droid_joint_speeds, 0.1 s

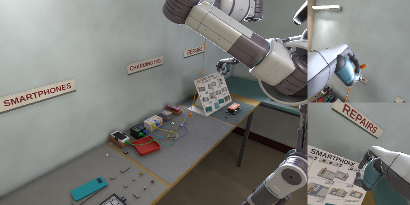R joints 114 72 -123 109 34 -42 79, 719 -445 283, 26 0 -96, 95 -17 26, 4, tips 24 41 133, 27 76 136, 9 54 93. L joints 133 34 -89 137 49 -116 153, 548 34 733, 82 -24 -53, -48 -78 -40, 0, tips 24 -49 134, 28 -67 136, 9 -55 79. Torso joints 558. Base. Camera -235 1059 825, 70 -57 -44, -63 -78 0

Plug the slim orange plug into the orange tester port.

[-0.03, 0.01, -0.01, 0.01, -0.02, 0.01, 0.02, 0.97, 0.000, 0.000, 0.000, 0.000, 0.000, 0.000, 0.000, 0.000, 0.000, 0.35, -0.42, -0.15, -0.14, 0.51, 0.35, 0.70, 1.00, 0.000, -0.010, 0.000, 0.000, 0.000, 0.000, 0.000, 0.000, 0.000, 0.008, 0.000, 0.000, 0.00]
